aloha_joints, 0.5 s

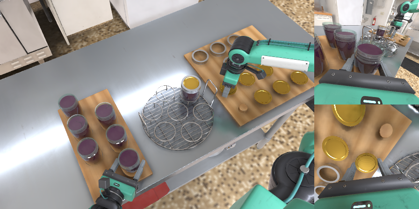R joints 74 99 -90 112 86 -74 -4, 385 -581 35, 0 1 -100, -30 95 1, 66. L joints 27 25 -60 119 -141 31 -2, 457 -116 55, 34 -91 -24, -94 -34 0, 65. Torso joints 666. Base. Camera 194 31 882, 35 -38 -86, -75 -66 -2
[0.465, 0.438, -1.042, 2.070, -2.457, 0.538, -0.038, 0.59, 1.288, 1.720, -1.572, 1.957, 1.507, -1.287, -0.062, 0.60, 0.666, 0.000, 0.000, 0.000]

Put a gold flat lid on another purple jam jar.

[0.465, 0.439, -1.042, 2.072, -2.455, 0.542, -0.036, 0.45, 1.316, 1.742, -1.499, 1.983, 1.542, -1.381, -0.062, 0.49, 0.666, 0.000, 0.000, 0.000]
